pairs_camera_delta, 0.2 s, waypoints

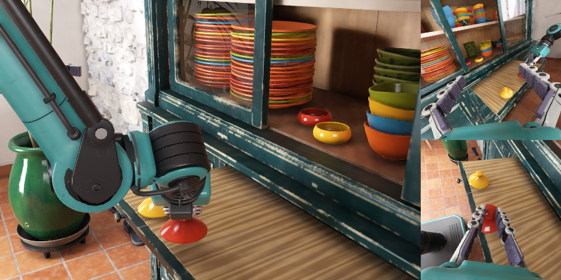R -46 117 752, -3 39 92, 100 -2 4, 23. L -296 -130 908, 99 11 -12, -15 34 -93, 116. Camera 457, 0 -94 -34

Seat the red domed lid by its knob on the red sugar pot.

R: position x=+8 y=-64 z=-11 rotation rx=+0.5 ry=+4.7 rz=+1.8 grip=-23 | L: position x=-1 y=+0 z=+0 rotation rx=+0.0 ry=+0.0 rz=+0.0
